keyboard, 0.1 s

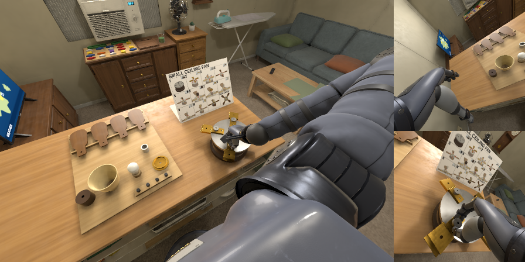R 160 574 398, -1 100 -1, -18 1 98, 19, tips 16 29 124, 24 64 125, 7 63 125, -10 43 56, -22 42 51. L -466 283 -36, 0 100 0, 64 0 -77, 96, tips 15 12 123, 21 -106 124, 4 -106 125, -13 -107 122, -28 -104 102. Base. Head -40 50. Camera 715, 0 77 64, 100 0 0

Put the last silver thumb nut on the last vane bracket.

R> e11 x15
